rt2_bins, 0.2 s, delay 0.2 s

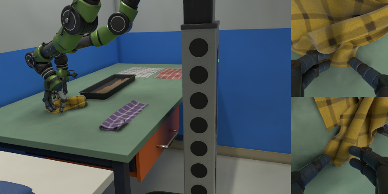R 593 -99 829, -4 54 -84, -6 84 54, 30, tips 0 -24 145, 12 24 147, -12 24 147. L 520 39 818, 0 0 -100, -98 17 0, 31, tips 0 25 145, 12 -24 147, -12 -23 147. Base. Camera -209 1082 1204, 27 -92 -28, -96 -27 -5

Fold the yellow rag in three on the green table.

0 128 128 128 128 128 128 186 128 127 128 128 128 128 128 128 128 127 127 127 128 128 128 189 128 128 128 128 128 128 128 127 128 128 128 128
